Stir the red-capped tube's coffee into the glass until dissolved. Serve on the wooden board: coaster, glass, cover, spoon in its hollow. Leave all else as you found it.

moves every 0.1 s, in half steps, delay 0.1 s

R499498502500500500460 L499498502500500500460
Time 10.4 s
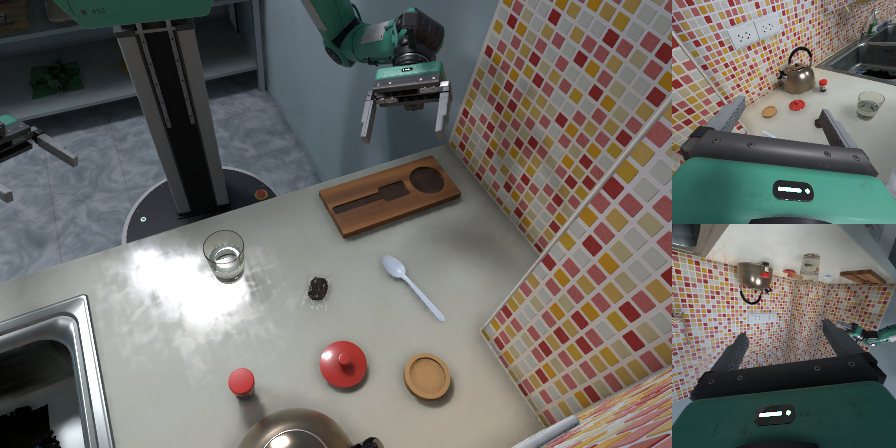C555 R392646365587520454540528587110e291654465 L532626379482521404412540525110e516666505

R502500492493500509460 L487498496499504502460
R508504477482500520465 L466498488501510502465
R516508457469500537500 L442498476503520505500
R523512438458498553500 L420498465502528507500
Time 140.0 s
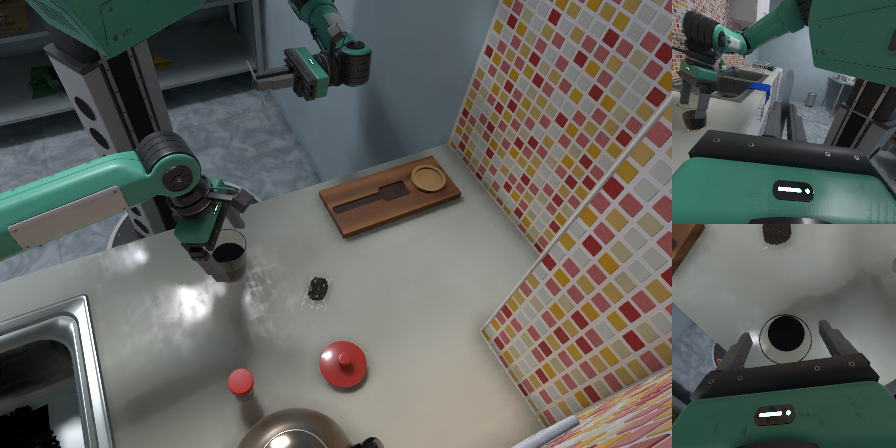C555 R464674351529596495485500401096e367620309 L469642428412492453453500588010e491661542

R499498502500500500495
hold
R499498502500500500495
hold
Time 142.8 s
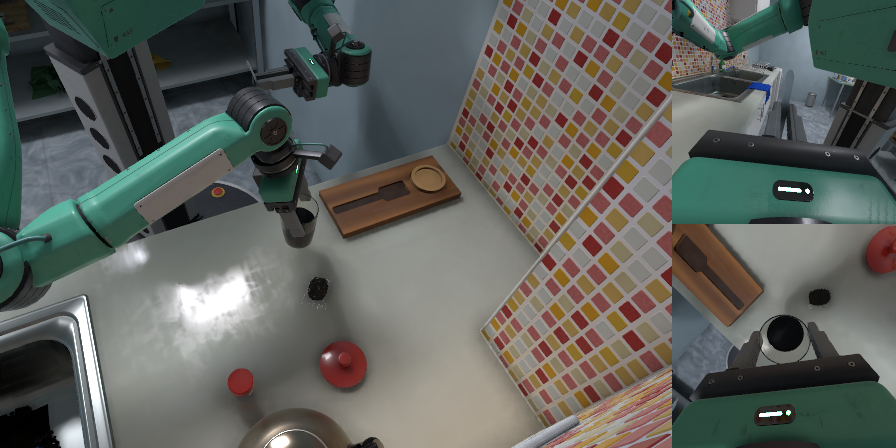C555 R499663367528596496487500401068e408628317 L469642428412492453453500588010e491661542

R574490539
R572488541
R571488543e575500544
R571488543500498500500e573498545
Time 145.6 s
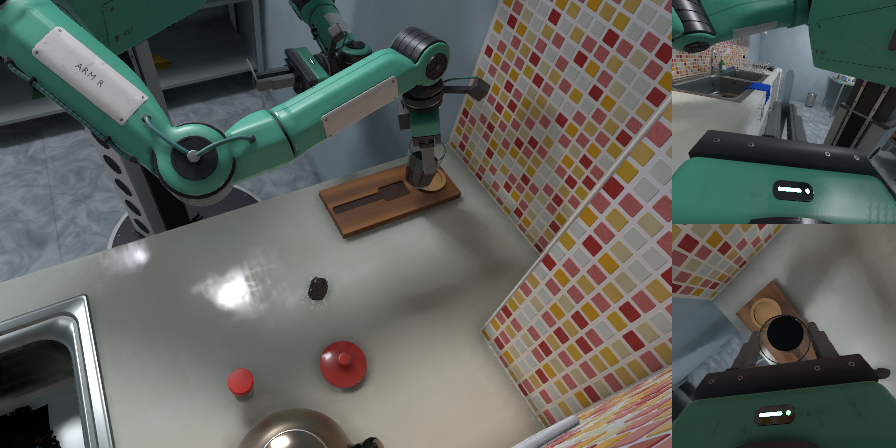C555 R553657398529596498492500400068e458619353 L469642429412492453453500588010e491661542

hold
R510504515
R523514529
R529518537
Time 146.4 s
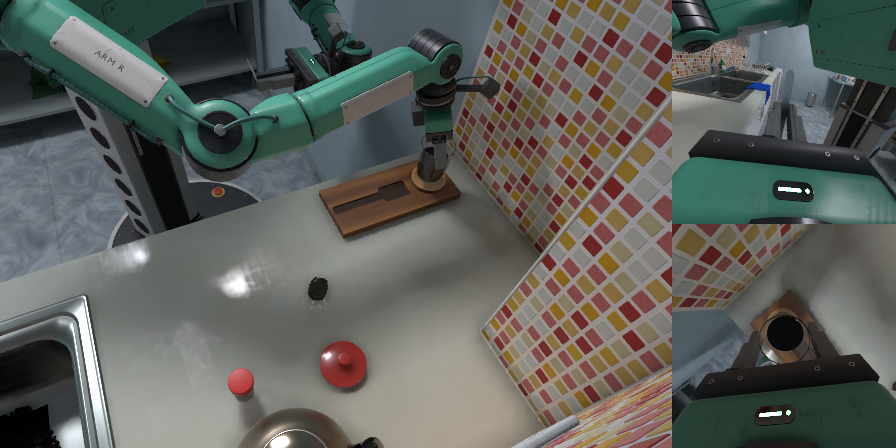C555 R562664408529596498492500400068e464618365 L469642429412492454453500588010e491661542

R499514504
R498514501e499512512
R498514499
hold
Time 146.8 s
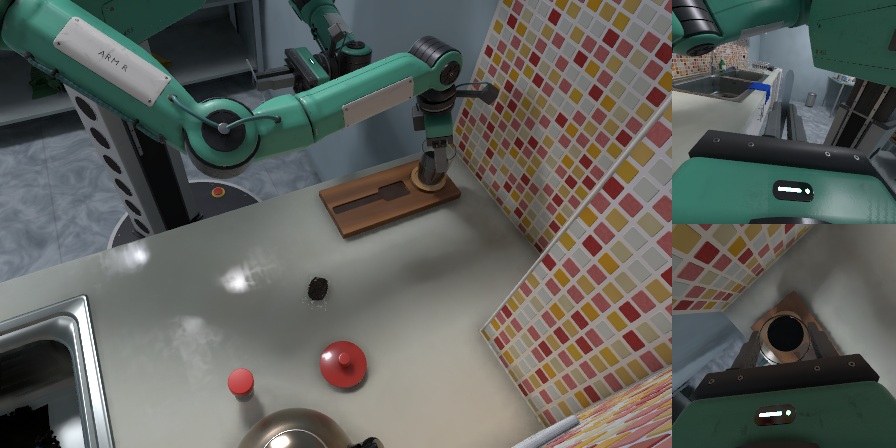C555 R563668408529596498492500400068e464620367 L469642429412492454453500588010e491661542

R496500501
hold
R496496499
R496498499500500500530
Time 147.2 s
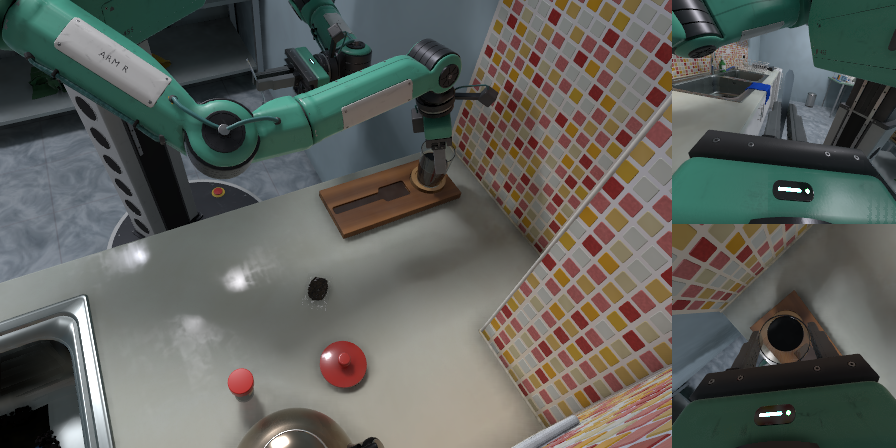C555 R562669409529596498493500400068e464620367 L469642429412492453453500588010e491661542

hold
hold
hold
R496494499
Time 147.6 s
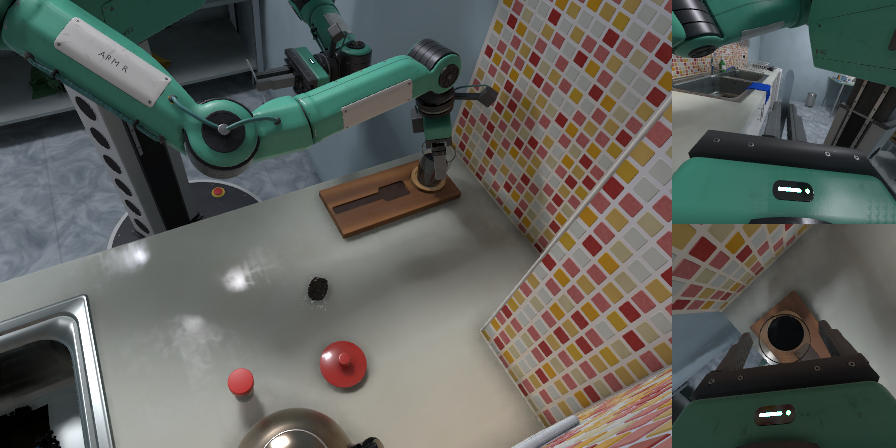C555 R562669409529596498493500400098e464620367 L469642429412492453453500588010e491661542

R492478500
R484458498500500500495
R473438486500502500500
R460432470500506500495
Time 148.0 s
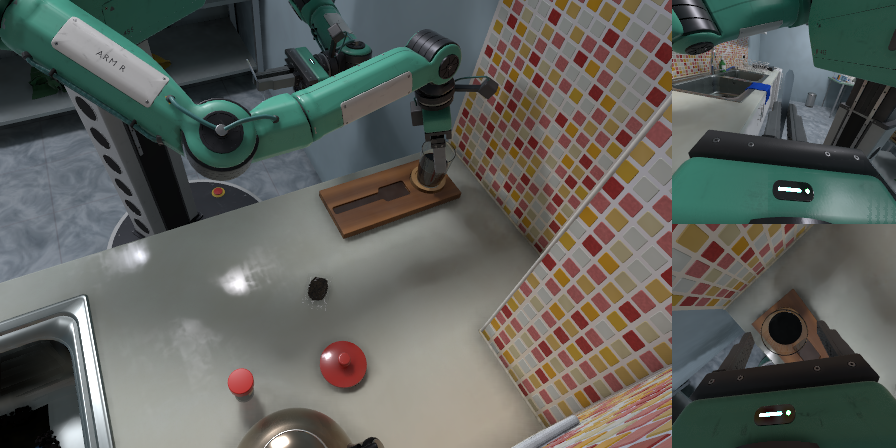C555 R560661408529596497492500400093e463618363 L469642429412492454453500588010e491661542

R452456441501512498500e470504442
R449486415501516498495e454520433
R446506402501518498500e447522429
R447508400499520498495e445516431
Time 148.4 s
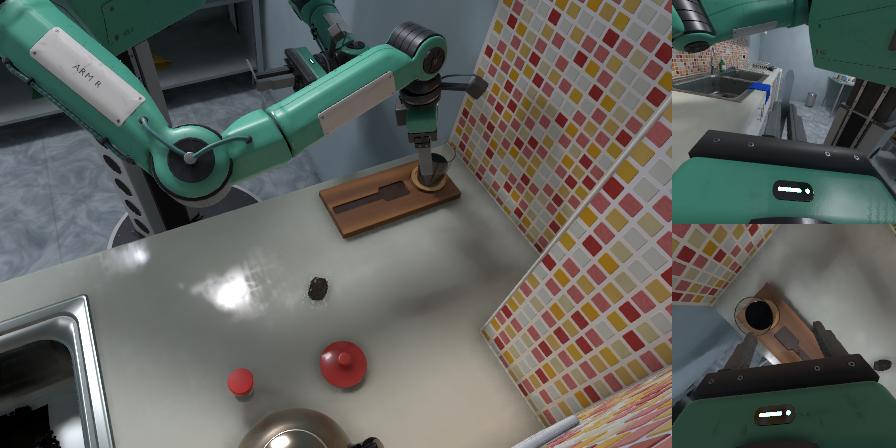C555 R549656392530595495481500402084e454620348 L469642429412492453453500588010e491661542

R448508403498520499500e443512436
R448508403498518499495e439514442
R448510403499518498500
R448510403499520498495
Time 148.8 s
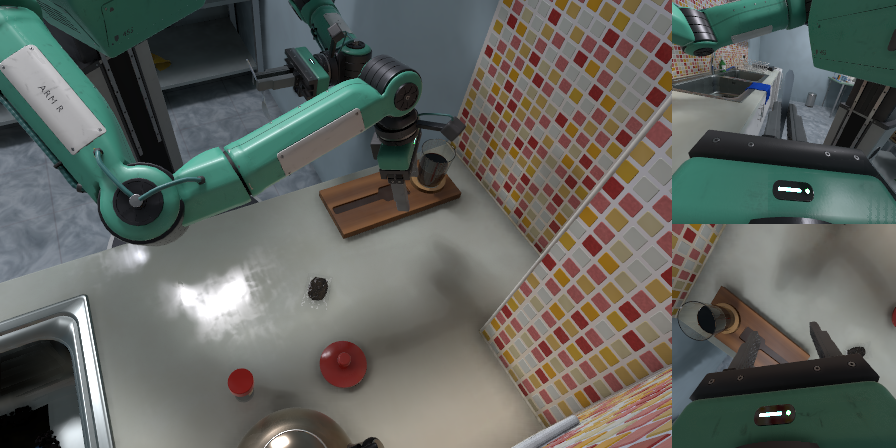C555 R538658370530595489467500405074e440623334 L469642429412492453453500588010e491661542

R448508403501520498500
R448508403501518498495e436508455
R448508403499518498500e434508461
R448508405498518499495e435504463
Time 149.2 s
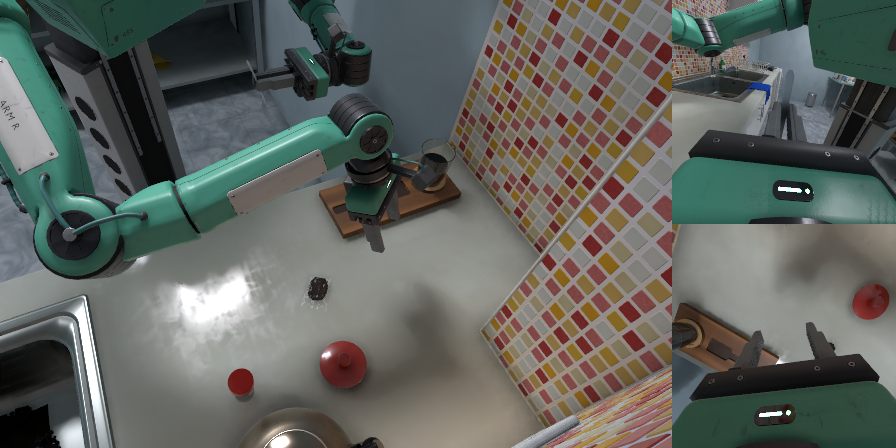C555 R527660349530594485454500411064e426625324 L469642429412492453453500588010e491661542

R448508405498518499500
R450508403499518498495
R450508403499520498500
R450510405499520498495
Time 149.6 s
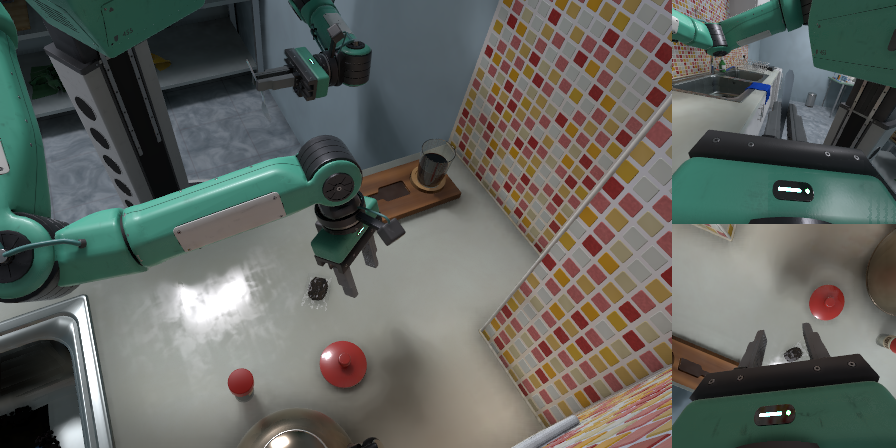C555 R516662328529593480442500418054e411624316 L469642429412492453453500588010e491661542

R456516413499516498500e449500482
R465522424498514499497e461506491
R484528452
R500528477498504499500
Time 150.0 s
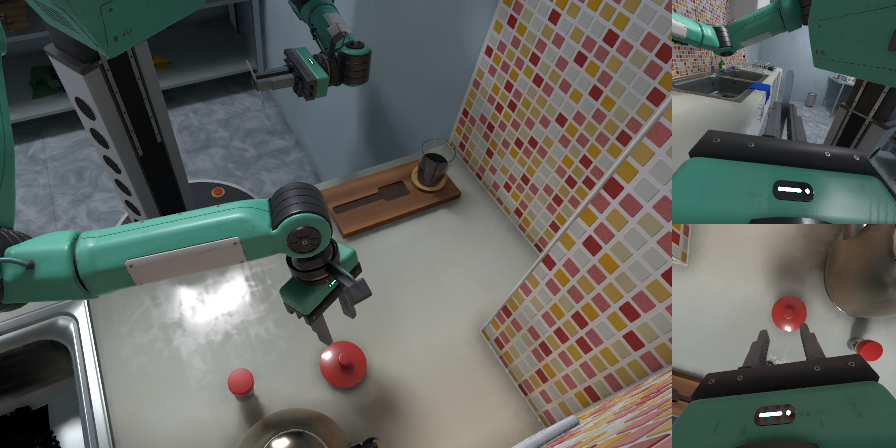C555 R509667312528593476434500425046e402624313 L469642428412492453453500588010e491661542

R504518495
hold
hold
hold
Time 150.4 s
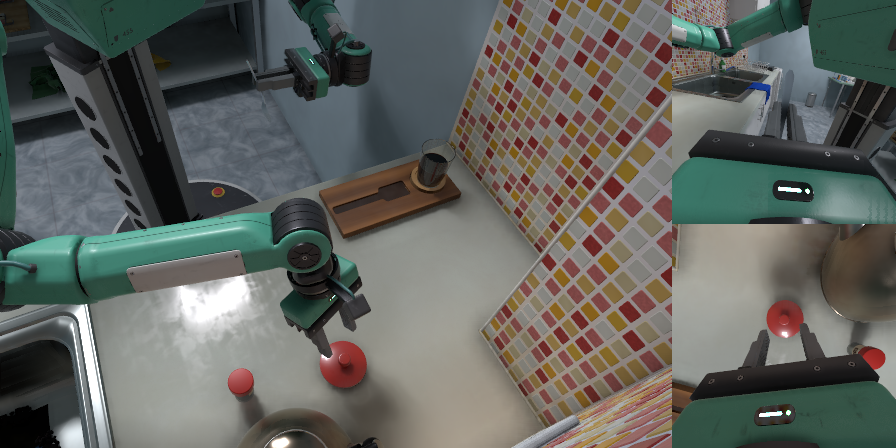C555 R510669311528593475434500425046e403625314 L469642428412492454453500588010e491661542

hold
hold
hold
hold
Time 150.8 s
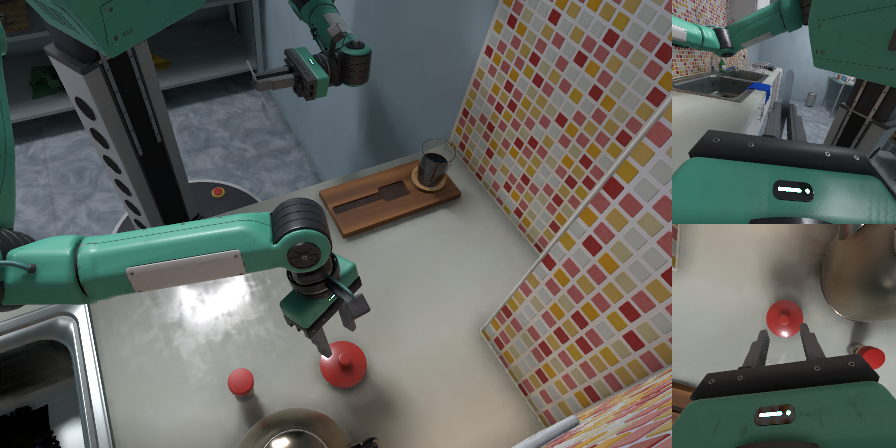C555 R510669311528593475434500425046e403625314 L469642428412492454453500588010e491661542

hold
R501498502
hold
hold
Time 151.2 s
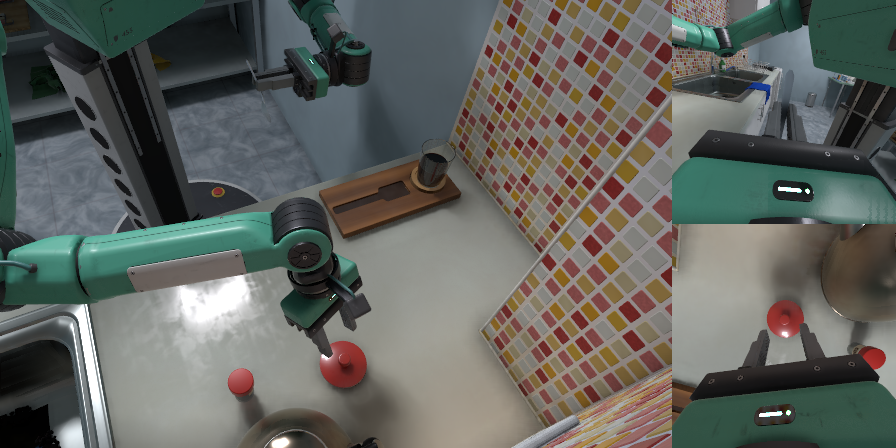C555 R510669311528593475434500425046e403625314 L469642428412492453453500588010e491661542

R498498501
hold
R498502501
R503516497
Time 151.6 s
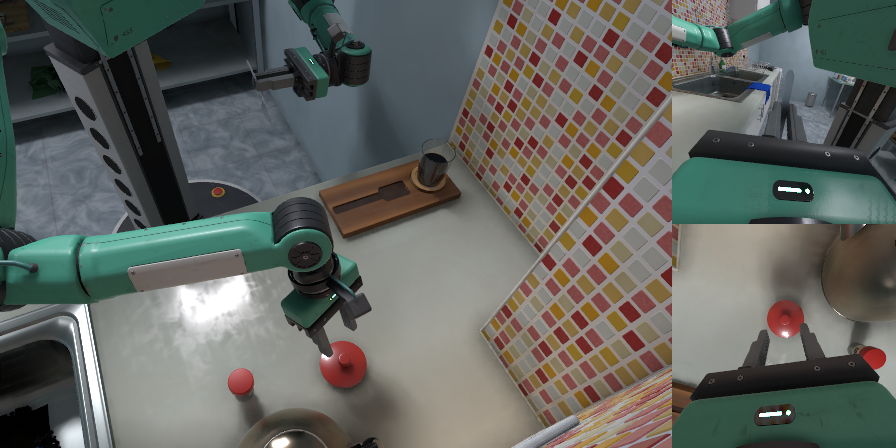C555 R510670311528593475434500425046e403625314 L469642428412492453453500588010e491661542

R507534491
R511548489
R512554487
R511544491
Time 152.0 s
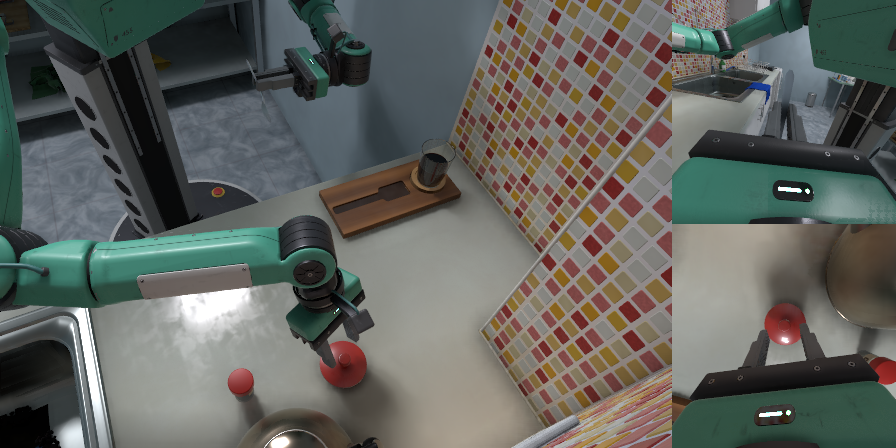C555 R513679308527593475434500425046e405628316 L469642428412492453453500588010e491661542

R506528493
R501512496
hold
hold
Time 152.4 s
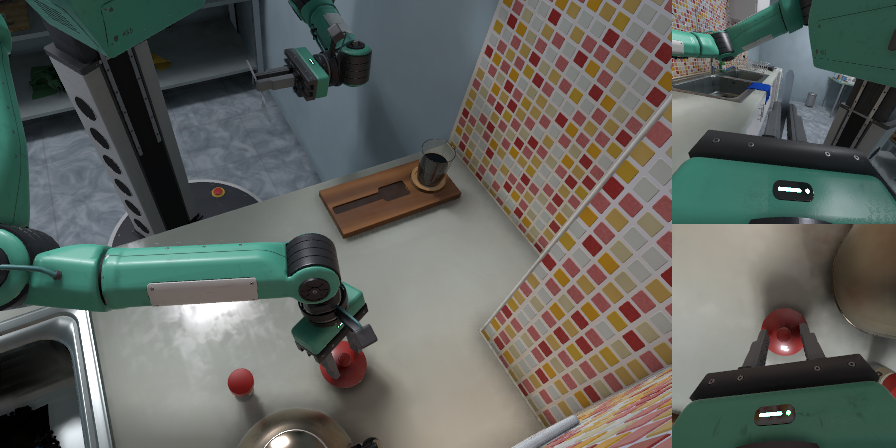C555 R514684307528593475434500425046e406629317 L469642428412492453453500588010e491661542

R499496502500500500495
hold
R499498502500500500495
hold
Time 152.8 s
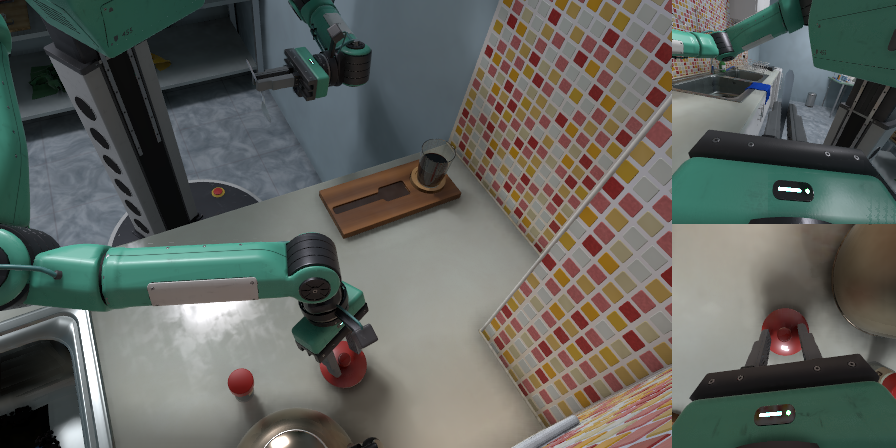C555 R514683307527593475434500425036e406629317 L469642428412492453453500588010e491661542

R498498501500500500495
hold
R498498499500500500495
hold
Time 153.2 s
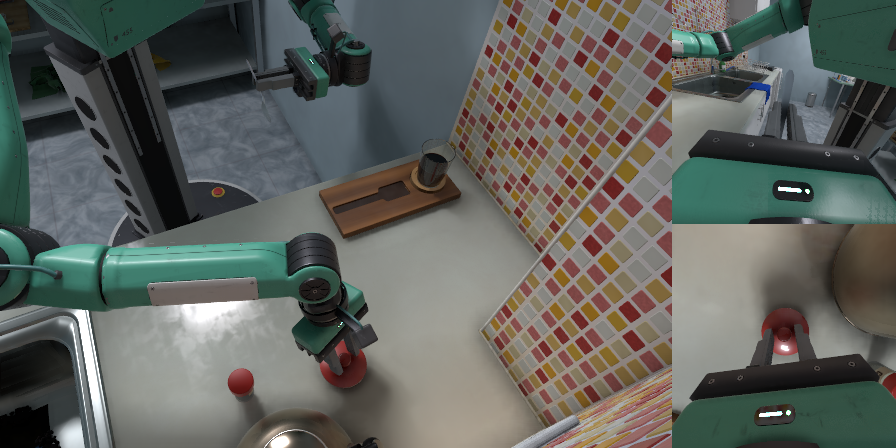C555 R514684307527593475434500425026e406629317 L469642428412492453453500588010e491661542

R499498502500500500495
hold
R498498501500500500495
hold
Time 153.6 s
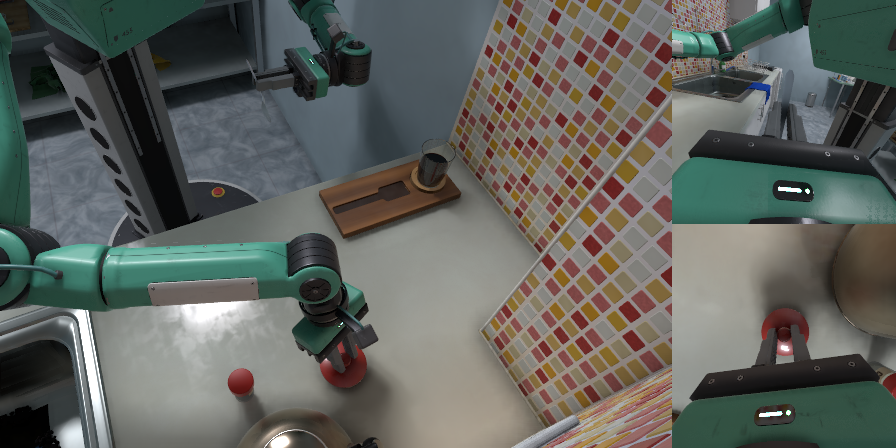C555 R514684307527593475434500425020e406629317 L469642428412492453453500588010e491661542

R498498501500500500495
hold
hold
R499478502
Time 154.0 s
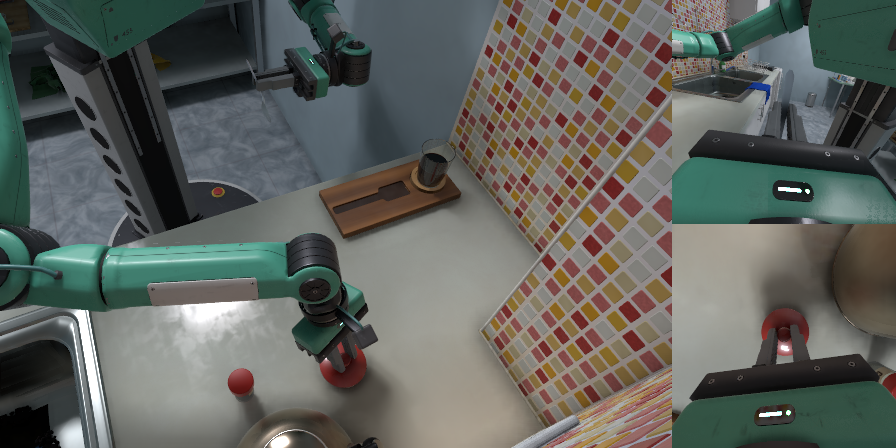C555 R514684307527593475434500425020e406629317 L469642428412492453453500588010e491661542

R502458509500498500500
R514446531500494500500
R528448557500488500500e531494507
R538458579500484500500e541500516
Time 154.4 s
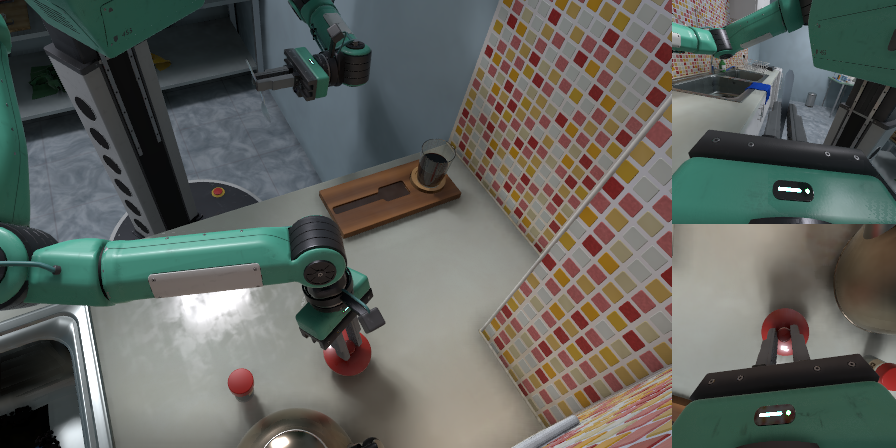C555 R517674314528593477438500422020e409626317 L469642428412492454453500588010e491661542

R543468593500482500500e548502522
R544472595500480500500e553500525
R544474595501480498500e555500526
R544474595501480498500e558498529
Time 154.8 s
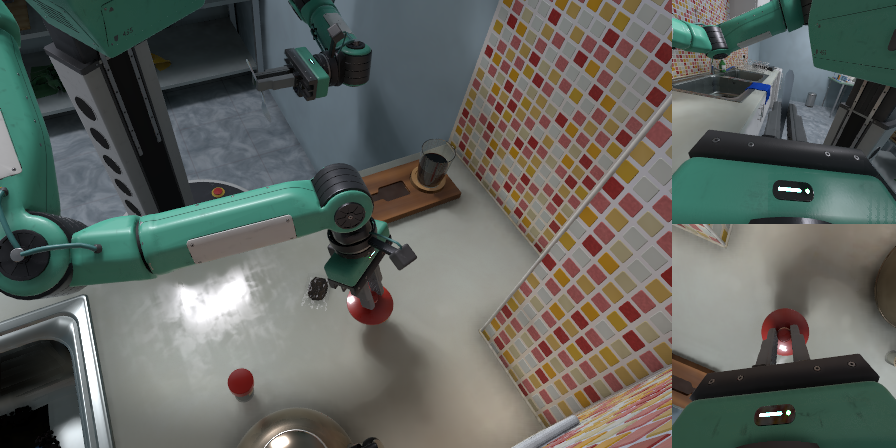C555 R527668334532593481449500414020e420626321 L469642429412492454453500588010e491661542

R544472595500480500500e559496533
R542472595500480500500e561494536
R542474595500482500500e563494540
R544474595501482498500
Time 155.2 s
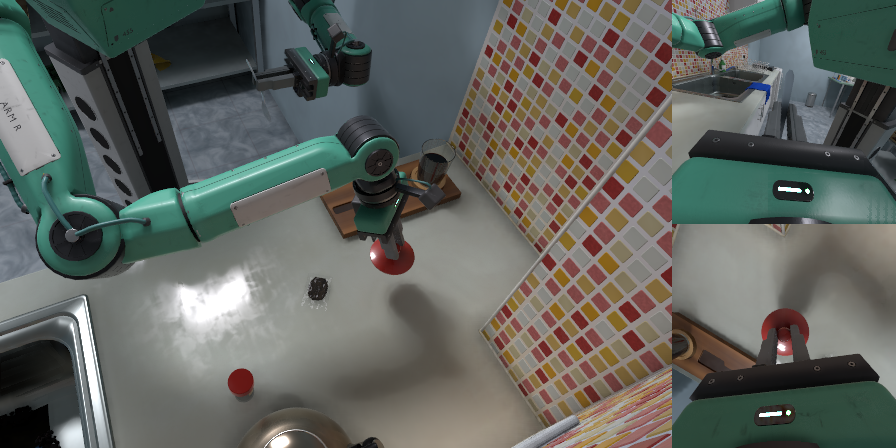C555 R537663354534593486462500407020e432625329 L469642429412492454453500588010e491661542

R544472595501480498500
R542472595500480500500
R542474595500480500500e560488552
R542474595501480498500e559488556
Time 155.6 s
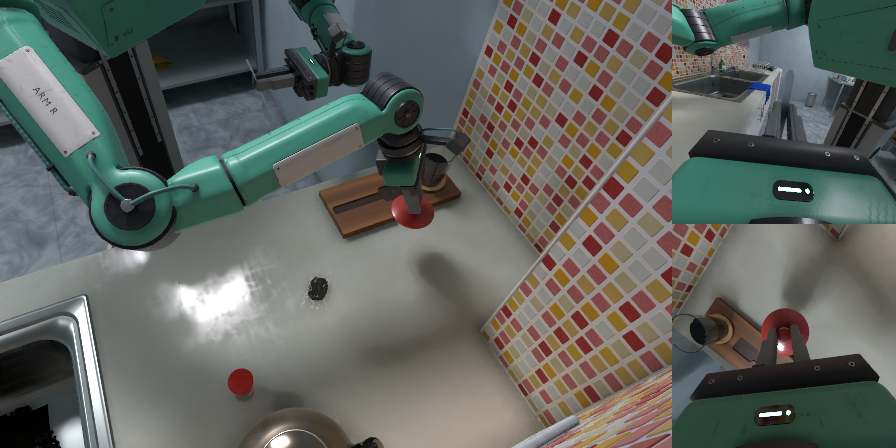C555 R547658375536593491476500403020e446622339 L469642429412492454453500588010e491661542

R543474593501480498500e557484557
R539474585500482500500e553480556
R532476578500484500500e545484554
R524482556501488498500e532486540
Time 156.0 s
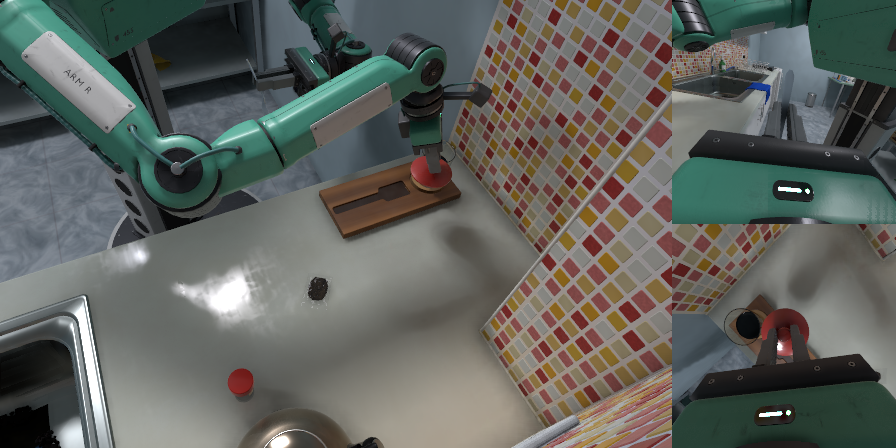C555 R556653394536593496490500401020e457618350 L469642429412492454453500588010e491661542

R516486538501492498500
R505492518
hold
hold
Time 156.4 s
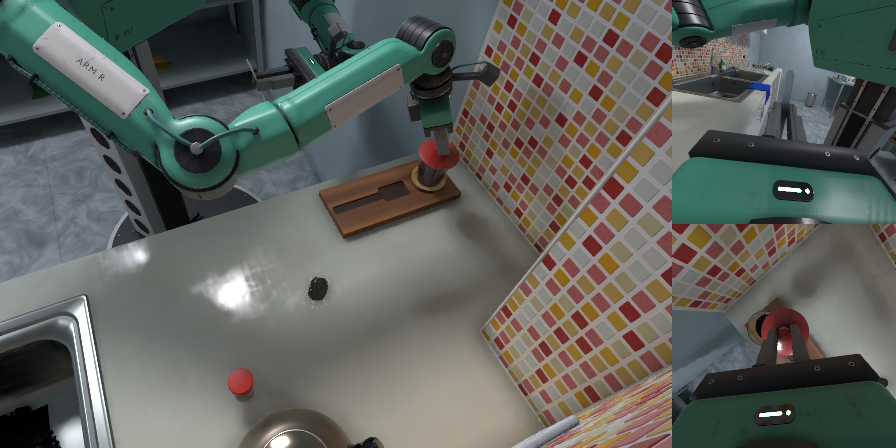C555 R559652399537593497493500400020e459617354 L469642429412492454453500588010e491661542

hold
hold
hold
hold
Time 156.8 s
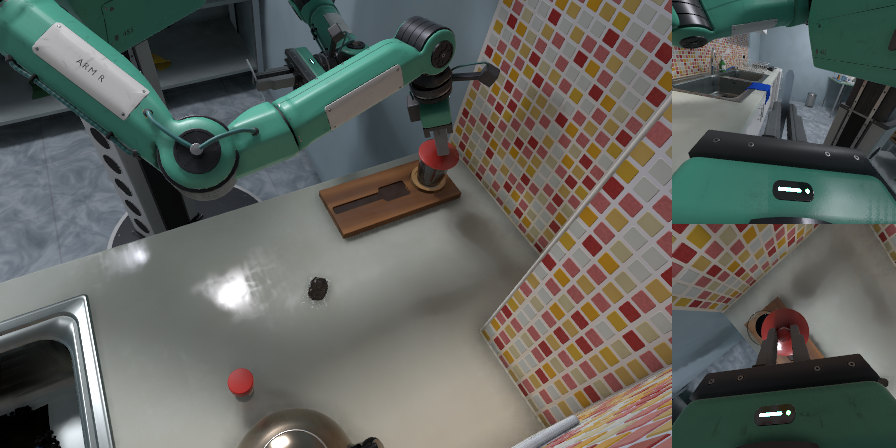C555 R559652399537593497493500400020e459617354 L469642429412492453453500588010e491661542

hold
hold
hold
hold
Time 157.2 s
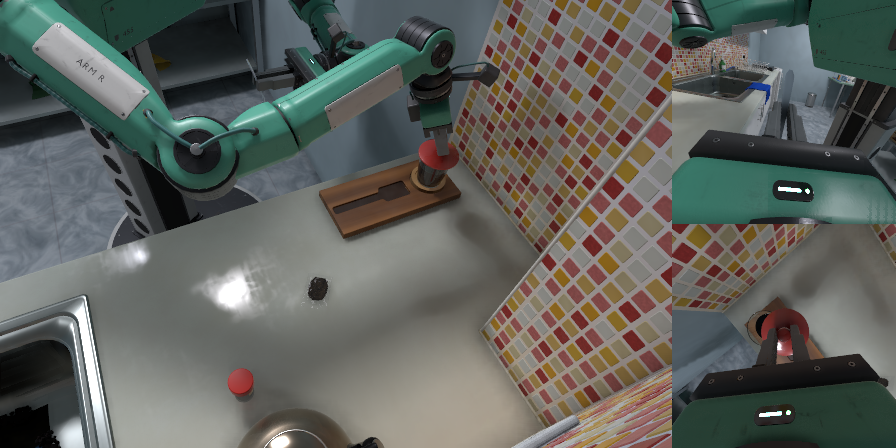C555 R559652399537593497493500400020e459617354 L469642429412492453453500588010e491661542

hold
R497496497
hold
R496498499
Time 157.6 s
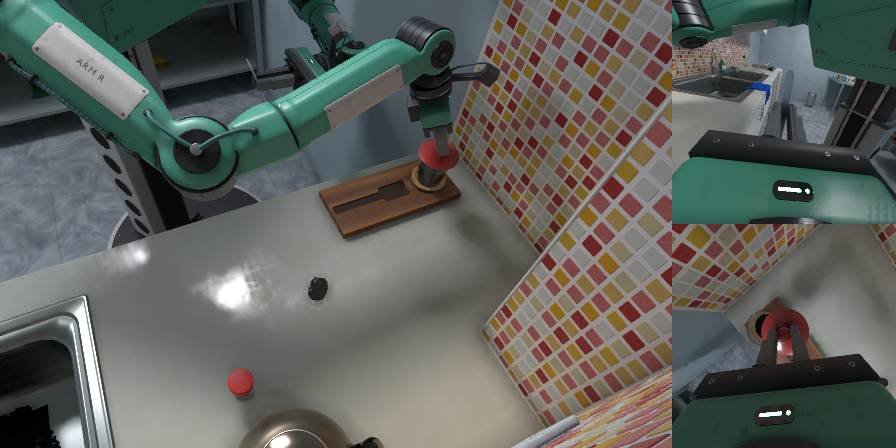C555 R559652399537593497493500400020e459617354 L469642429412492453453500588010e491661542

hold
R497498503
R500500515499500502500
R505502528500500506500
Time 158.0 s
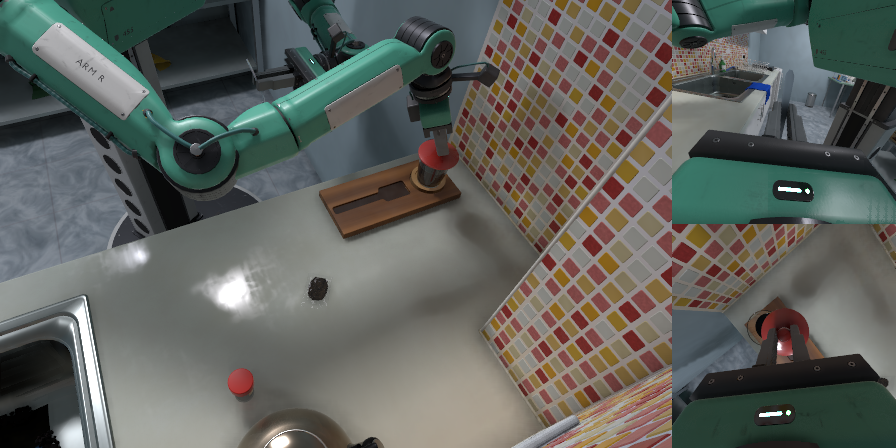C555 R559652400536593497493500400020e460617355 L469642429412492453453500588010e491661542

R510504538500500506500
R510506538500500506500
R505510528501500504500
R500510515
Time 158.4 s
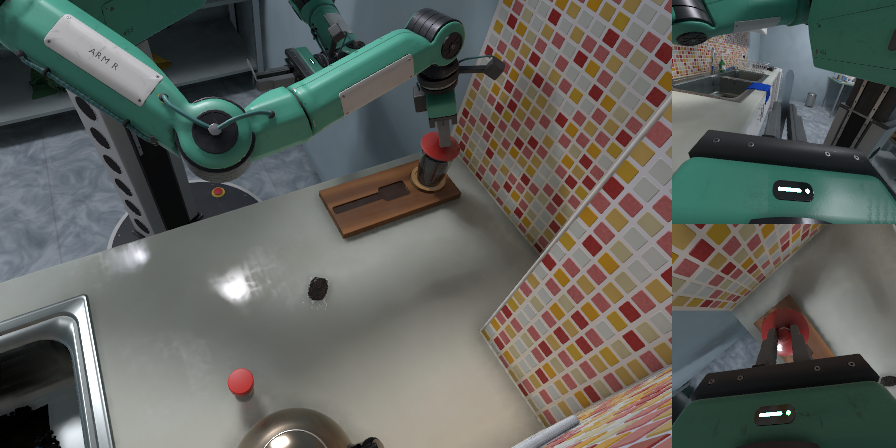C555 R561654408532595498493500400020e464615362 L469642429412492454453500588010e491661542

R498512506500500500500
R498512501
R498512501
R496510499
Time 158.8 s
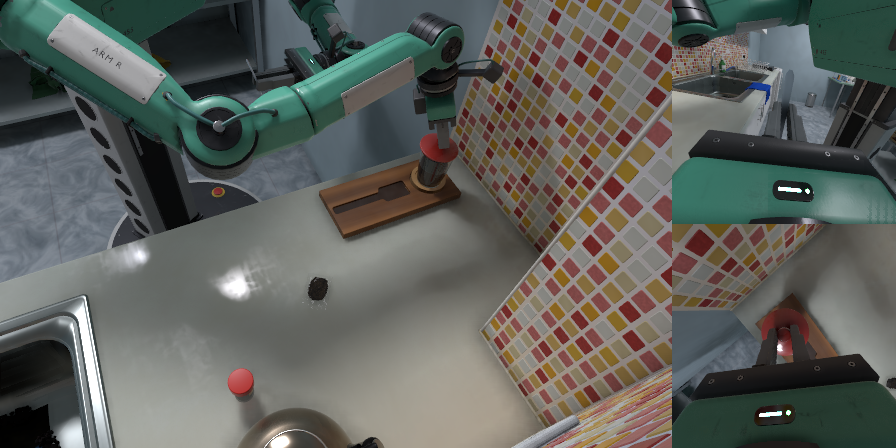C555 R562657408531595498493500400020e464616363 L469642429412492454453500588010e491661542

R496506499
hold
hold
R496498501499500502526 L496508499494496490500
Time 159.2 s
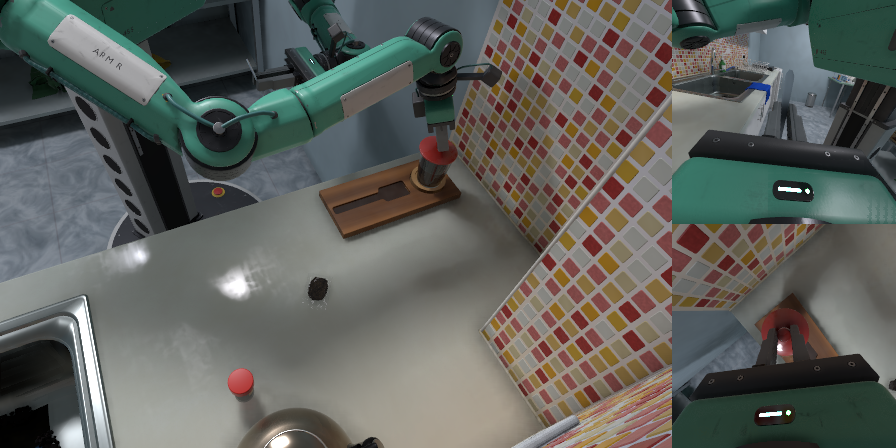C555 R562658408532595498493500400020e464617363 L469642429412492453453500588010e491661542

L494518500489492480500
L493524502487490472500
R496496499 L494526500486490467500
R494486498e499502502 L494530500484490467500
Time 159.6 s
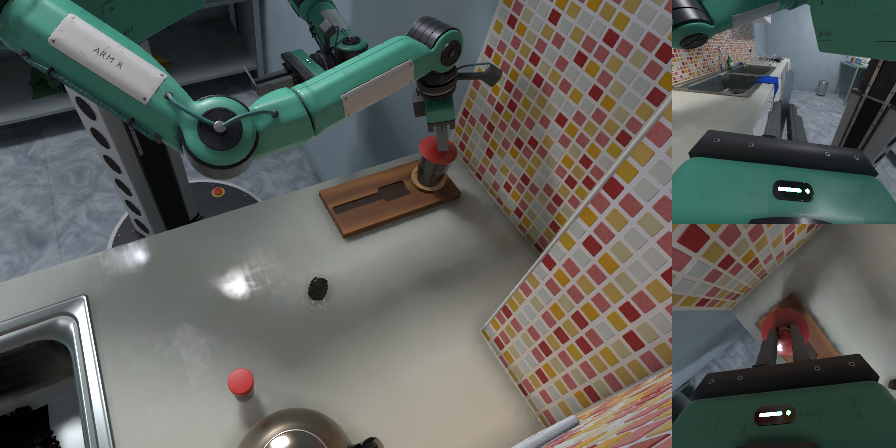C555 R561658408531595497493499400037e464616363 L468647429415504448449517584010e489660545

R490474499 L494530500485492465500
R484462500 L496530501487494463500
R479450494 L496530501487494463500
R470446481 L496530501487494463500
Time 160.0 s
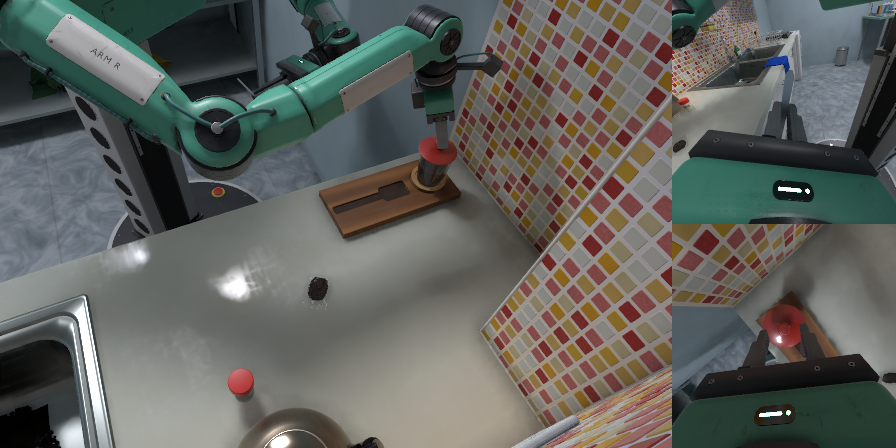C555 R559651408531595498493500400046e464615361 L468654429421520442453539579010e488658549

R462448466 L496530501489496464500
R457460453500502500500e475500454 L499532496492498462500
R456474442e468508452 L503532488496498462500
R457484438502502501500e464508449 L510532480500496463500
